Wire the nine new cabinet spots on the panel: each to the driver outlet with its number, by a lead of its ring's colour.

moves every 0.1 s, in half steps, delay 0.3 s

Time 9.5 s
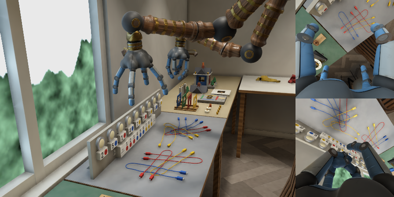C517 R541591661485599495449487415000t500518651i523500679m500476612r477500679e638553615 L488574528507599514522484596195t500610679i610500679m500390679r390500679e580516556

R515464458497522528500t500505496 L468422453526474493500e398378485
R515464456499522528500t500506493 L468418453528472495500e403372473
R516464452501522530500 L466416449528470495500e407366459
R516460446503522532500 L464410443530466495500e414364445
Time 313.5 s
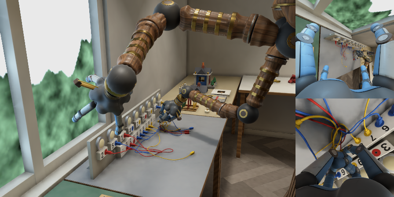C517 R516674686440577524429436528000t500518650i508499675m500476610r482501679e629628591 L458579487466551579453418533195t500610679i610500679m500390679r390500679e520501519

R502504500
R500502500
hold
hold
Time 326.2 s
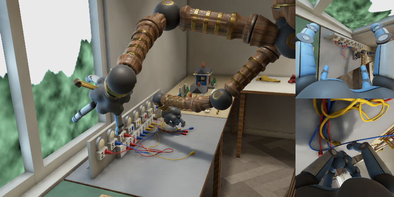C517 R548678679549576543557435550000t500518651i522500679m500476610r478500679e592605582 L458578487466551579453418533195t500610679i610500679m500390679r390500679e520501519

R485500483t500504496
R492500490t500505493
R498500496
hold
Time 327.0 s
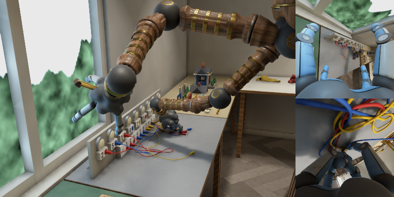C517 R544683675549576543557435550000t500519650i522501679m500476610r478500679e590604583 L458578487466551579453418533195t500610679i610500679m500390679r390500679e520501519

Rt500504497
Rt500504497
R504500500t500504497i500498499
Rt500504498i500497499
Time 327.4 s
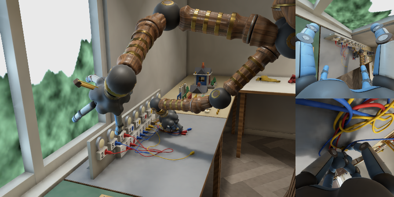C517 R544684675549576543557435550000t500518651i522501679m500476610r478500679e590604583 L458578487466551579453418533195t500610679i610500679m500390679r390500679e520501519

Rt500504497i500496499
Rt500505493i487499496r513499496
Ri488499497
hold
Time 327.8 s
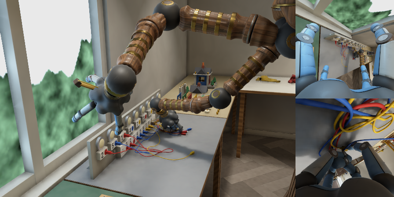C517 R544684675549576543557435550000t500517654i523500678m500476610r478500679e590604583 L458578487466551579453418533195t500610679i610500679m500390679r390500679e520501519

Rr505500498
Ri495499498
hold
hold
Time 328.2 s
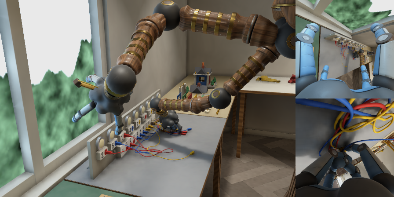C517 R544684675549576543557435550000t500519650i515499677m500476610r486500677e590604583 L458578487466551579453418533195t500610679i610500679m500390679r390500679e520501519

Rt500504497
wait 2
R502492500
R502482500
R502468500
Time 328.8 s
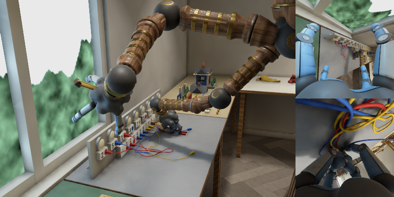C517 R544684675549576543557435550000t500518652i515499678m500476610r486500677e590604583 L458578487466551579453418533195t500610679i610500679m500390679r390500679e520501519

R504458500
R504464502
R502476500
R502488500
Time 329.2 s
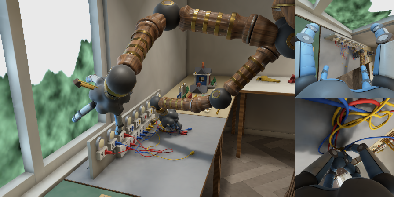C517 R543680675549576543557435550000t500518652i515499678m500476610r486500677e590604582 L458578487466551579453418533195t500610679i610500679m500390679r390500679e520501519

hold
hold
hold
hold
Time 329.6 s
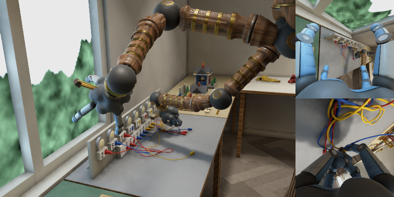C517 R544674675549576543557435550000t500518652i515498678m500476610r486500677e590604580 L458578487466551579453418533195t500610679i610500679m500390679r390500679e520501519

Rt500504497i482502489r518500489
Rt500504498
Rt500504497r518500489
Rt500505493r517500489
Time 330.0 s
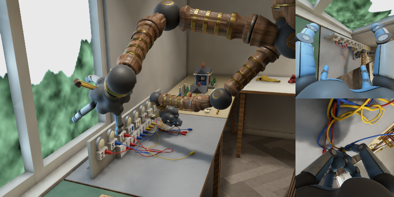C517 R544674675549576543557435550000t500518652i515498678m500476610r486500677e590604580 L458578487466551579453418533195t500610679i610500679m500390679r390500679e520501519

Ri482500489
Rt500505493
hold
hold
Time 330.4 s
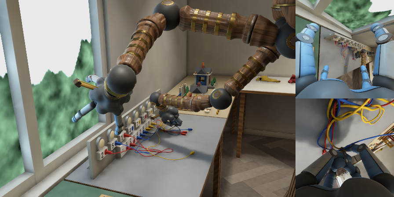C517 R544674675549576543557435550000t500518653i514500677m500477610r487500676e590604580 L458578487466551579453418533195t500610679i610500679m500390679r390500679e520501519

hold
R504484502e490490498
R504466506498496502500e492490492
R504446508498492502500e498496488
R506430512500488500500e503498484
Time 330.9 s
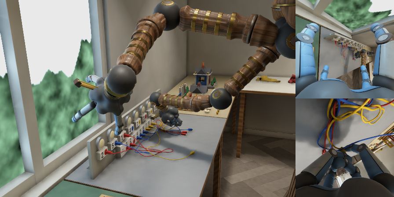C517 R544674675549576543557435550000t500519651i514499677m500476610r487500676e590604580 L458578487466551579453418533195t500610679i610500679m500390679r390500679e520501519

R504424514500478500500e509504480
R499428516500468500500e517510479
R493446516500458500500e527520479
R489462516500450498500
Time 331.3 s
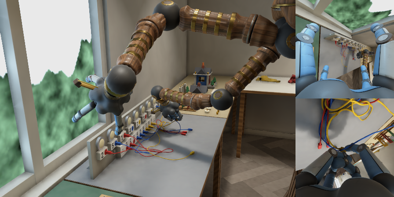C517 R544663677545577545555436554000t500518651i514499677m500475610r487500676e591603576 L458578487466551579453418533195t500610679i610500679m500390679r390500679e520501519

R487468516502448498500
R487470516502450500500
R492478512500462500500
R496486508500474500500
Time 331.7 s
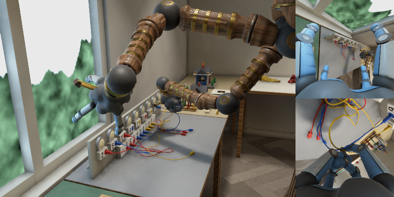C517 R542652680532577555539437567000t500518650i514499677m500476610r487500676e598608570 L458578487466551579453418533195t500610679i610500679m500390679r390500679e520501519

R498492506
R500496502500496502500
hold
hold
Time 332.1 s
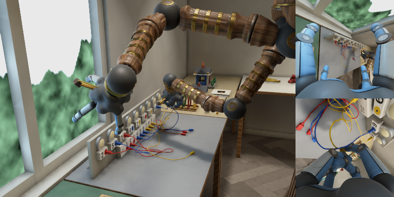C517 R538646683511577563513436576000t500519651i514499677m500476610r487500676e606614570 L458578487466551579453418533195t500610679i610500679m500390679r390500679e520501519

hold
R502500502502490500500
R500502504504478500500
R500502504506464500500e550532506
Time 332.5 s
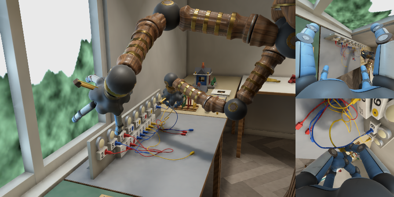C517 R538645683510577563512436576000t500518651i514499677m500476610r487500676e606615570 L458579487466551579453418533195t500610679i610500679m500390679r390500679e520501519

R498500506510454500500
R498500508510448500500
R498502508510446502500
R496502510510446504500
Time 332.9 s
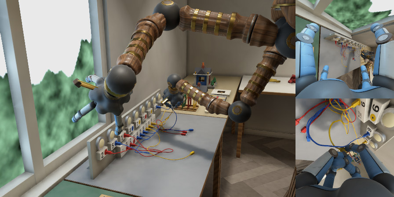C517 R537646684502576565503435576000t500518650i514499677m500476610r487500676e614619571 L458579487466551579453418533195t500610679i610500679m500390679r390500679e520501519

R496500510508446504500
R496500510508446506500
R496502510506446506500
R492506514504446506500
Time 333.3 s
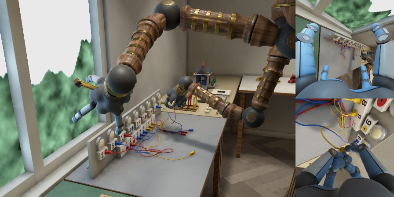C517 R534646685472569566472428563000t500519651i514499677m500476610r487500676e634629579 L458578487466551579453418533195t500610679i610500679m500390679r390500679e520501519

R483508517500448502500
R473514521494458496500
R463516525490468490500e378468484
R459520525490472486500e370458498
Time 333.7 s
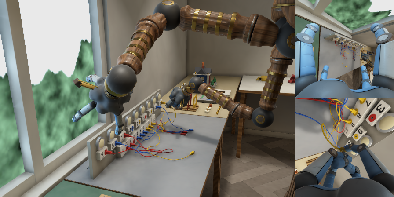C517 R531646687445565552452424544000t500518651i514499677m500476610r487500676e649634590 L458578487466551579453418533195t500610679i610500679m500390679r390500679e520501519

R457526523492476486500
R457532525494482488500
R469528519496490492500
R484522509
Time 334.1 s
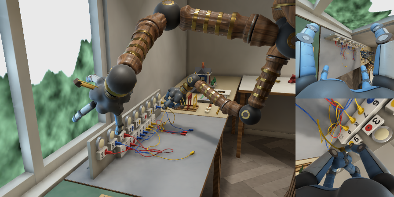C517 R523651691438572532436430533000t500518650i514499677m500476610r487500676e628628589 L458579487466551579453418533195t500610679i610500679m500390679r390500679e520501519

R494514502
R498506500500500500500
hold
R500500502
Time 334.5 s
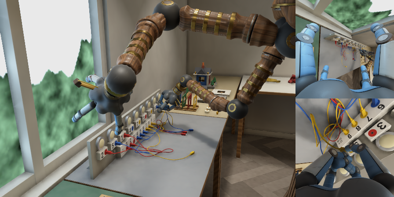C517 R516657695440576524429436528000t500519651i514499677m500476610r487500676e616622593 L458578487466551579453418533195t500610679i610500679m500390679r390500679e520501519

hold
hold
hold
R490496504498502496500
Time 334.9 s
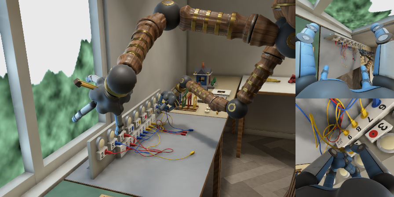C517 R515658695440577524429436528000t500518651i514499677m500476610r487500676e615622593 L458578487466551579453418533195t500610679i610500679m500390679r390500679e520501519

R478494507496504492500
R474496509
R476498509
R482496509
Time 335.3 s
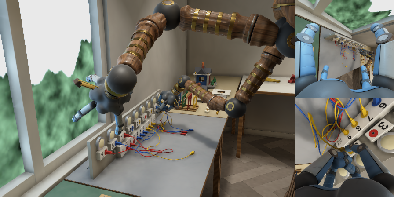C517 R513658696442578524428437530000t500518650i514499677m500476610r487500676e613621594 L458578487466551579453418533195t500610679i610500679m500390679r390500679e520501519

R486498506
R488498506
R490500506
R492500504
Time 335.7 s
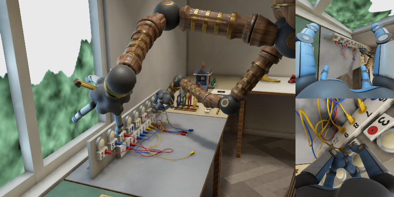C517 R507658698444579524427439531000t500519651i514499677m500476610r487500676e607617596 L458578487466551579453418533195t500610679i610500679m500390679r390500679e520501519

R494500504
hold
R496500502
hold
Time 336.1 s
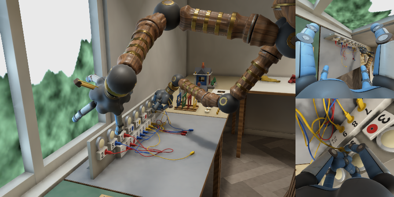C517 R506658699444579524427439531000t500518651i514497677m500476610r488499676e605615597 L458578487466551579453418533195t500610679i610500679m500390679r390500679e520501519

hold
Ri504501499r495500499
Ri509500500r491500500
hold
